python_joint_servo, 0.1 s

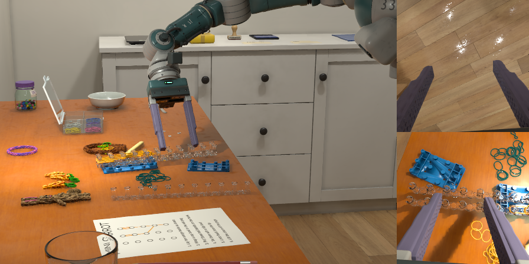R joints 72 58 -95 51 -42 57 -81, 441 -326 39, 35 51 -78, 80 -60 -3, 56. L joints 54 49 -50 80 67 -93 134, 392 300 40, 4 -4 -100, -92 -38 -2, 80. Torso joints 476. Camera 1454 477 396, -78 -58 -25, -60 80 0
right.servo_j([1.260, 1.014, -1.666, 0.886, -0.741, 0.988, -1.407])
right.gripper.move(0.056)
left.servo_j([0.936, 0.857, -0.880, 1.395, 1.163, -1.615, 2.336])
left.gripper.move(0.080)
torso.move(0.476)

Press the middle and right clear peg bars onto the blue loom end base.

right.servo_j([1.292, 1.088, -1.711, 1.088, -0.801, 0.852, -1.217])
right.gripper.move(0.046)
left.servo_j([0.934, 0.859, -0.880, 1.399, 1.164, -1.615, 2.338])
